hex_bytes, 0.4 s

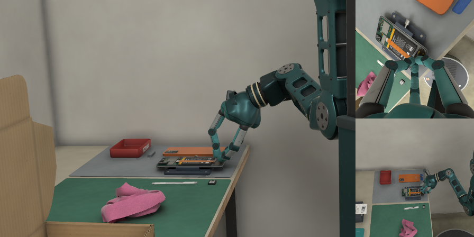R 81 360 1372, -46 88 10, 86 47 -20, 1, tips 0 -7 152, 8 5 153, -8 5 153. Base. Camera 395, -1 19 98, 100 6 0

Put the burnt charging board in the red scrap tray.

8007A0752800800800FFF800800800800800800800800800800800800
